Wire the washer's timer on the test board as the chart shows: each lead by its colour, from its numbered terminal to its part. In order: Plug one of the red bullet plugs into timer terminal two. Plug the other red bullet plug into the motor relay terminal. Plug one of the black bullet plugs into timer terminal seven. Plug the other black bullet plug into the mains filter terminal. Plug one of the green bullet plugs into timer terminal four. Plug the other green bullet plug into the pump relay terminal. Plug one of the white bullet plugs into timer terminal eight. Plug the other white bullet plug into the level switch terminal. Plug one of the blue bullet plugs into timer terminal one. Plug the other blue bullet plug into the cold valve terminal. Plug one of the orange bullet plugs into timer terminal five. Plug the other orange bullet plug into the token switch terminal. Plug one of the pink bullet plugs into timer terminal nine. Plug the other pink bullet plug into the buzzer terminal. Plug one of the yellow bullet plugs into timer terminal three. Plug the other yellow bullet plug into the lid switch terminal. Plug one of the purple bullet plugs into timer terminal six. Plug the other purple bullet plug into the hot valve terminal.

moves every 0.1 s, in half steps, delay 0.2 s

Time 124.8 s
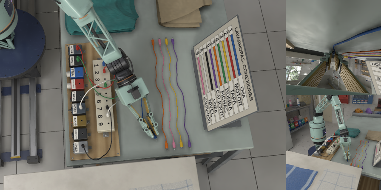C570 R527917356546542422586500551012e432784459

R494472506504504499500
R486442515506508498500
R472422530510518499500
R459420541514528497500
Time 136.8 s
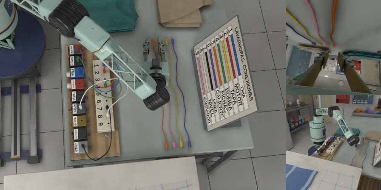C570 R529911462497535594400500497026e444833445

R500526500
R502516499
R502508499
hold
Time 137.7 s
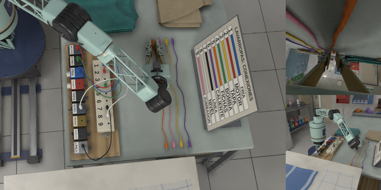C570 R530917462498534594400500497021e444838445

hold
hold
hold
R497482499499500496500
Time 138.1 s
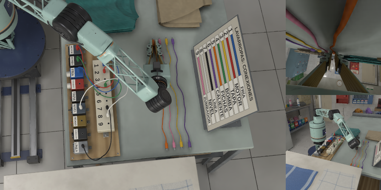C570 R530917462498534594400500497012e444838445

R491454492497500491500
R484430482492498482500
R474424473485496473500
R470430466483494468500
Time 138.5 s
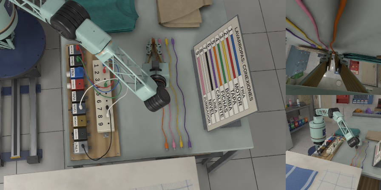C570 R528909461500535594400508498012e442828444

R469438464482494466500
R472446467480492466500
R472450472478490467500
R471454470479488469500
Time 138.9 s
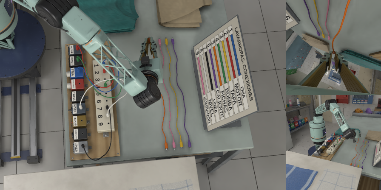C570 R522897455507543590404528493012e435809444

R473458469479488469500
R473462469480488471500
R472466472478486472500
R471470470478486472500
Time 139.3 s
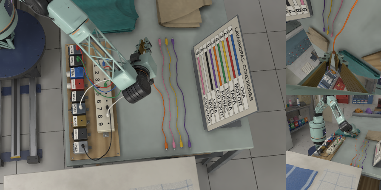C570 R517888449512554583415549481012e426791445

R473472469478486472500
R472474467478484472500
R471478470477482474500
R471480470477482474500
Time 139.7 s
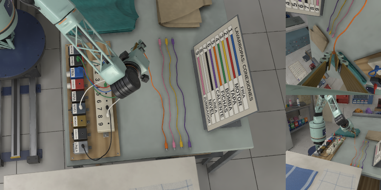C570 R510882442517562576429562466012e418777447

R471482470475482475500
R472484467475482477500
R473486469476480479500
R473488469476480479500
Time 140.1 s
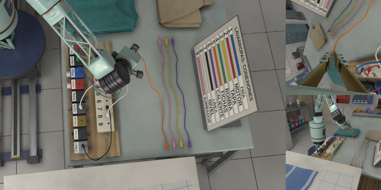C570 R504877435522571566450567445012e408763450

R471488470476480479500
R470490468474478479500
R472490467475478481500
R472490467475476481500
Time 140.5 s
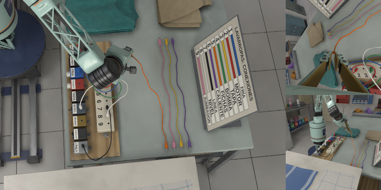C570 R498875428525578557471563428012e401755453

R470490468475476483500
R471490470473476484500
R472490467473476484500
R472490465474476485500
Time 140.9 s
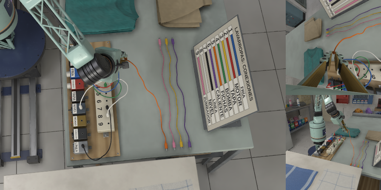C570 R491873422527584548493551414012e395748456

R469492464474476485500
R470494466475474487500
R467494465473474488500
R468498462473474490500
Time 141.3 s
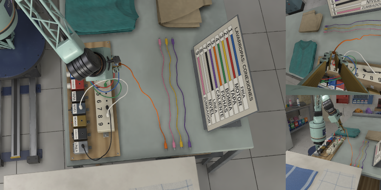C570 R486872415530587539512537408012e390743458

R465496459473474490500
R464502455474472492500
R461510452472472492500
R461514452475474494500
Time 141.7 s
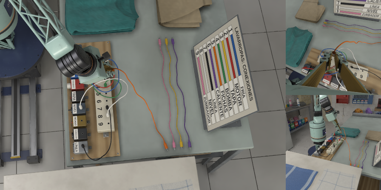C570 R478871406531591527535515408012e383737460

R464520455480478496500
R474518466485486499500
R489512487492494501500
hold
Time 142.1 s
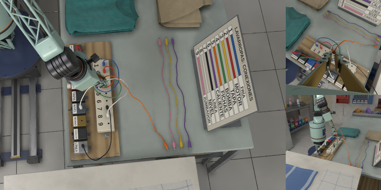C570 R471875397531593519550501413012e379736459

R502500499499500503500
R502500499
hold
hold
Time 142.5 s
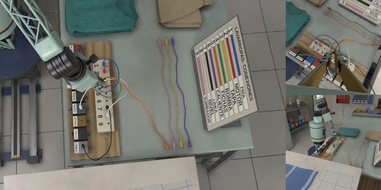C570 R470875397530594517551500414012e379736460

hold
R512516498502500499500
R524534496504500501500
R532546494505500503500
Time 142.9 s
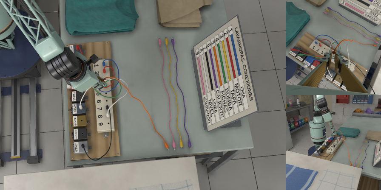C570 R471875397530594517550500414012e379736460

R530542494505500503500
R530540494504500501500
R529542492504502501500
R518536496
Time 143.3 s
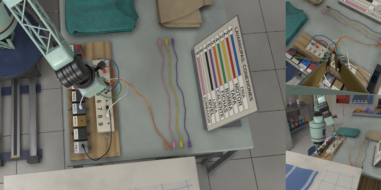C570 R477884396528594521551505414012e386743455

R504530499
R488526502
R478528503
R473528503
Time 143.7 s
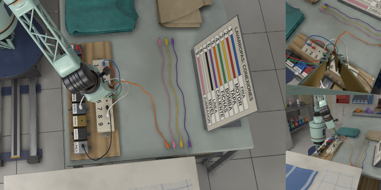C570 R480891395527593523550506414012e391749450

R473528503
R472528505
R475528506
R484518503
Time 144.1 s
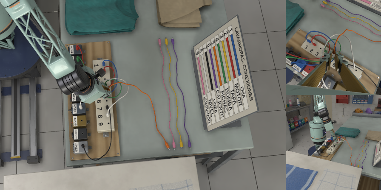C570 R474897396528593523550506414012e389749449

R494510500
R500506500
R500512500
R501516502
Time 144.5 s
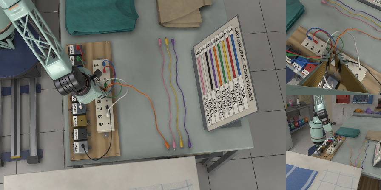C570 R471901396528593522550506414012e388749448

R500520500
R501524502
R501526502
R501522502
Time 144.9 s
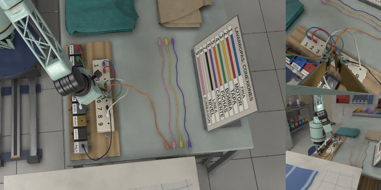C570 R471903396529593523550506414011e389750447

hold
R501510502
R501504502
R501502502
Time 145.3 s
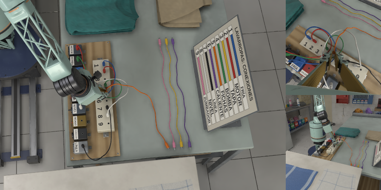C570 R472903396529593523550505414011e389750447

hold
hold
R499502503500498500510
R499502503500498500509
hold
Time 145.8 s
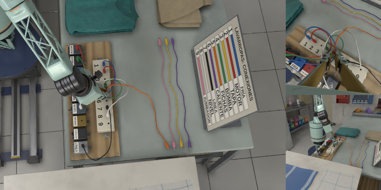C570 R472903396528593522550505414011e389750448

hold
hold
hold
R510488505
R528464514
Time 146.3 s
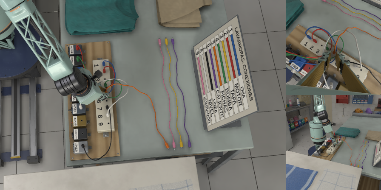C570 R471903396528593522551505414021e389750448

R541442516494498502500
R544428506487492504500
R538426494477486508500
R527428487472484511500
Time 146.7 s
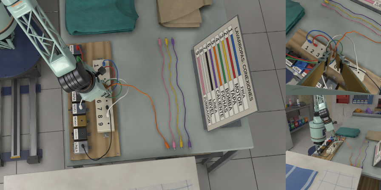C570 R477895398527594520552504414021e390746454

R523442480468482513500
R531456473466482513500
R540476468466482513500
R545488464465482516500
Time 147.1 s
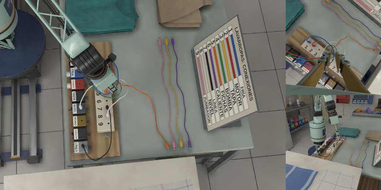C570 R482882396519598507560494421021e392742462

R545494464465482516500
R546498466465484514500
R544498466463484515500
R542496467463484515500
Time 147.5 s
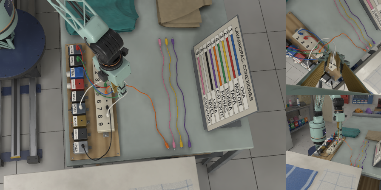C570 R492878388507598484573484433021e403746469

R542502469465482514500
R542500467464482512500
R542500467462482513500
R542502469462482513500
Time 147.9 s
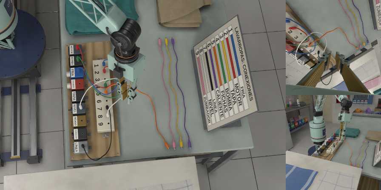C570 R501877381501593462582478448021e412750473

R542502469464480512500
R540502470464480512500
R542504467463478510500
R542504467465478510500
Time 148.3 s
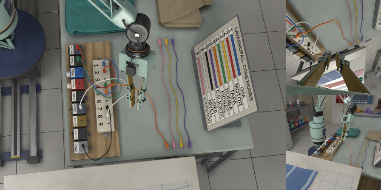C570 R509877375499583444589475463021e418754476

R541504465465476510500
R543510465465476510500
R545514464467474509500
R544520462469474508500
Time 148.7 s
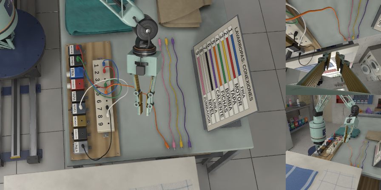C570 R518877367504566425596477485021e426762478

R542528461469472508500
R544536460472470510500
R544548460473468509500
R542560461476466510500
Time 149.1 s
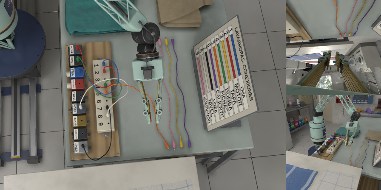C570 R526880361513552415598482504021e431768477

R539572464478464509528
R535582465482466508500
R529582467485470507500
R523572473491476505500
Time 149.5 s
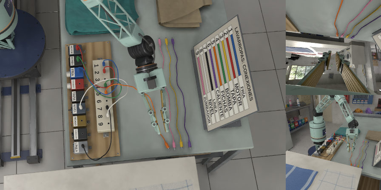C570 R537893352530538413595494531021e436782467

R513550483495486504500
R503526491498492501500
hold
R497502499
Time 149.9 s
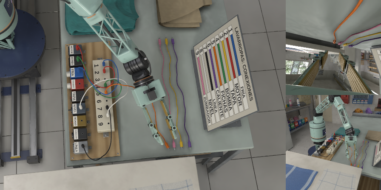C570 R541905347540534415590500543049e438791461

hold
hold
R495518497500500500472
R492536494
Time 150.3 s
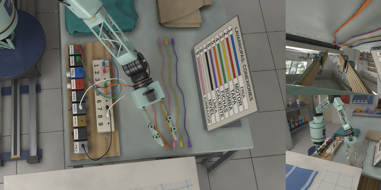C570 R541906347541534416590500544049e437791461

R494544496
R497538499
R500528500
R500524500
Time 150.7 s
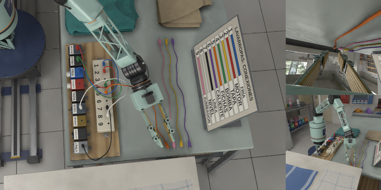C570 R540912346541534416590500544036e439795459

R503516501
R503508501
R503502501
hold
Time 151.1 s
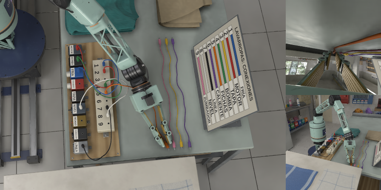C570 R540917346541534415590500544021e440798458

R502500499501500502480
R500500500
hold
hold
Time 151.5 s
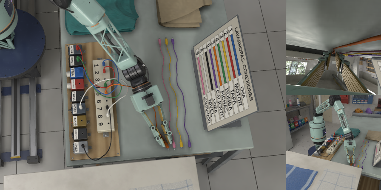C570 R540917346541534415590500544021e440799459

hold
hold
R496484501501502497500
R489456504503506497500
